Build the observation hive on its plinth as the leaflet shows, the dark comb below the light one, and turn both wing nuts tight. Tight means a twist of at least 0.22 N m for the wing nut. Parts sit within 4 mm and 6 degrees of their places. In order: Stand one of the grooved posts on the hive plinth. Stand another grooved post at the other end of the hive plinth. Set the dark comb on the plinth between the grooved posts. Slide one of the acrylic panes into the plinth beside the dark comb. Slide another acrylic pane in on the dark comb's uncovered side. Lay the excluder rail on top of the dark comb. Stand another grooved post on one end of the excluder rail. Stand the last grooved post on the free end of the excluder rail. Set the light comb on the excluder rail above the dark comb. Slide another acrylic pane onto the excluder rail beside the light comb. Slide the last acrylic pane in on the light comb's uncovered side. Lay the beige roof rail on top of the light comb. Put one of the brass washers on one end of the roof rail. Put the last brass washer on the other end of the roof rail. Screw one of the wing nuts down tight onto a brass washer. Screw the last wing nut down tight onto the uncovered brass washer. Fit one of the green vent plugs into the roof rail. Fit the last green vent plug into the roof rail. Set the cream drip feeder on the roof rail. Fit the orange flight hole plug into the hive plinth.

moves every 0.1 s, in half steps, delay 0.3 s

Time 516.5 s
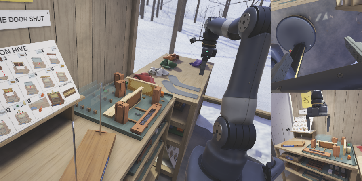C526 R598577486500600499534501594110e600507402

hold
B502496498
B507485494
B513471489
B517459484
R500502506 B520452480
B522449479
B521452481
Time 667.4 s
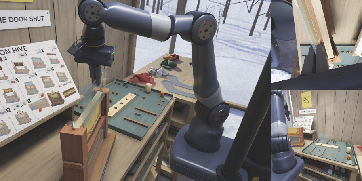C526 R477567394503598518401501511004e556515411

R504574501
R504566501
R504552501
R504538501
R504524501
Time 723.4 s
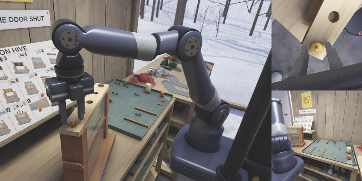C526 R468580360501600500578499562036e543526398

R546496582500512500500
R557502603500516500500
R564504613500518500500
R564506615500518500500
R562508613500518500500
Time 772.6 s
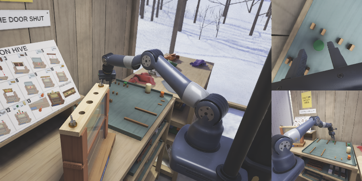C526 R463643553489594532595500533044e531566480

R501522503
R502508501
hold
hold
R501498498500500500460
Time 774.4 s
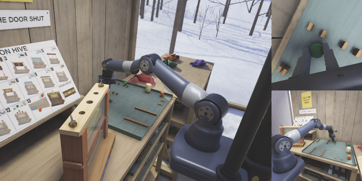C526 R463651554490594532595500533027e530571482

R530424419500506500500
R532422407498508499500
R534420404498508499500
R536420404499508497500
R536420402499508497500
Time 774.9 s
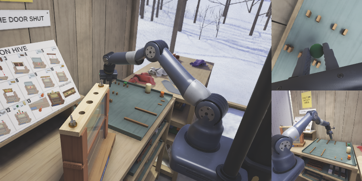C526 R467636541490594533596500529027e534549473

R534420404500508500500
R533420406500508500500
R536420404498508499500
R534420402498508499500
R531422400498508499500
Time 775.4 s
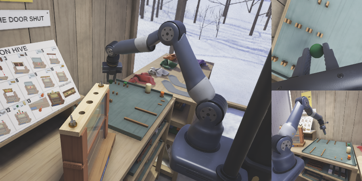C526 R476614515493594533598500522027e547526454

R526424397498508499500
R520428395499508497500
R512432392499510497500
R504436387498510499500
R496442384498510499500
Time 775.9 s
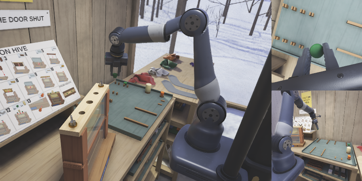C526 R484593487495594534599500515027e562513437

R490448384498510499500
R480452381500512500500
R474458381500512500500
R468466381498512499500
R466474380498512499500
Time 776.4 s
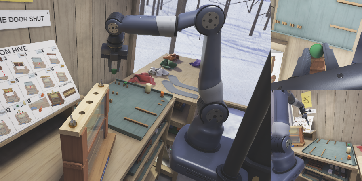C526 R485576457499594534600499506027e569509427

R467484383498512499500
R471496395498512499500
R480518425500508500500
R488536456500506500500
R496540482
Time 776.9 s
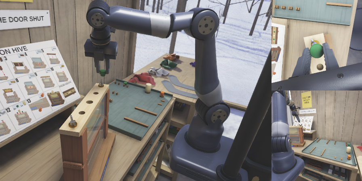C526 R477568424503594534600499494027e559513418

R499538496497502501500
R501524503
hold
R504498501
hold
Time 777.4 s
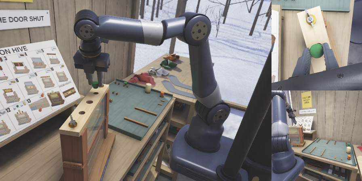C526 R473576412505594534599499489027e553517413

R504500501
R503504503
R503510503
R503512503
R503510503
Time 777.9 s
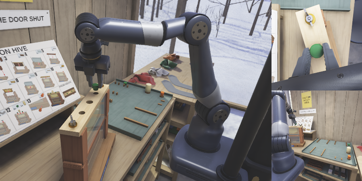C526 R473578413505594534599499489027e553517413

R502510501
R502510501
R502510501
R503510503
R502512501
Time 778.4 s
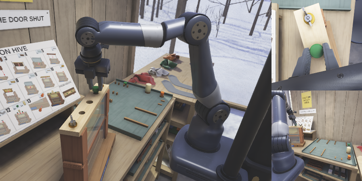C526 R473581413505594534599499489027e553517413

R502508501
hold
hold
R504500501500500500514
hold
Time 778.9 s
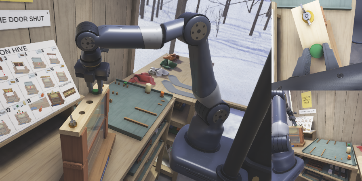C526 R473584413505594534599499489027e552517413

hold
R501498503
hold
hold
hold
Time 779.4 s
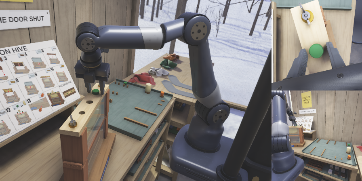C526 R473584413505594534599499489041e552517413

hold
hold
R504498506
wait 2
R502500501
hold
R502496501
R504480501
R503462503
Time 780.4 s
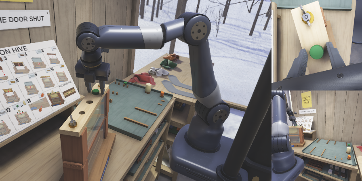C526 R474584413505594534599499489041e553517413

R504448508
R503444516502498501500
R506462542504498499500
R511486572504498499503
R516508601506498500500
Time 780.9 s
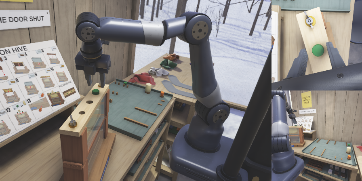C526 R474575414505594534599499489041e553516414

R516524618506496500500
R516536624507496498500
R518542625507496498500
R517544622508496501500
R517546622508496501500
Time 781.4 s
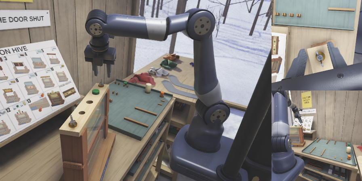C526 R477576438504592539600499492044e558514420

R517546622506496500500
R517546620506498500500
R517546622508498501500
R515546622508496501500
R517546622506496500500
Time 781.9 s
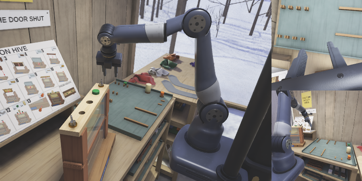C526 R481589472503590544600499495044e559513430

R515546620506496500500
R515546622508496501500
R515546622508496501500
R515546622508496503500
R515546622508498503500
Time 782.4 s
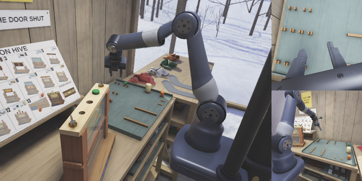C526 R485602505502587549600499498044e555517442

R515546622508498501500
R515546622506496500500
R515546620506496500500
R515546622508496501500
R513546621508496501500
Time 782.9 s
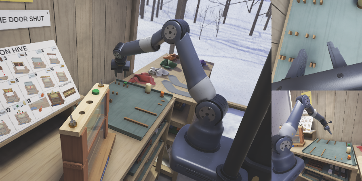C526 R489615539500584555600499501044e549526458

R515546622508496503500
R513546619508496503500
R514548617508496501500
R512550610508498501500
R511548597508498503500
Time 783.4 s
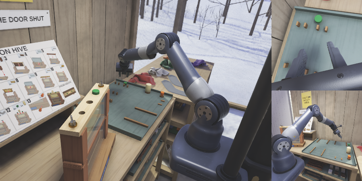C526 R493628572498581559600499505044e546543478

R507538572506498502500
R504528544504498501500
R500514517
R499504504
hold
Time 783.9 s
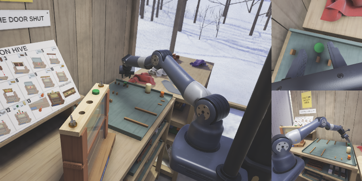C526 R496640598496578563600499507044e545567494

hold
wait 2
R501498496
R499496496
R499496496
hold
